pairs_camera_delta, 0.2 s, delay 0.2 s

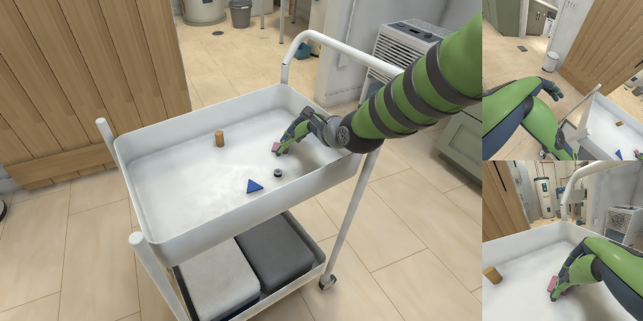R 108 -41 715, -54 42 73, 28 -73 63, 16, tips 16 16 147, 15 59 144, 7 36 70. L -212 133 238, 39 -6 92, 92 6 -38, 118, tips 15 27 141, 23 -110 144, 6 -110 144. Camera 1171, -5 -72 -69

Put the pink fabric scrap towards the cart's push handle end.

R: position x=-1 y=+1 z=+0 rotation rx=-0.2 ry=+0.0 rz=-0.1 grip=-1 thumb thumb_x=+0 thumb_y=-1 thumb_z=+0 index index_x=+0 index_y=+1 index_z=+0 middle middle_x=+0 middle_y=+0 middle_z=+1 | L: position x=+0 y=+0 z=+0 rotation rx=+0.0 ry=-0.1 rz=+0.0
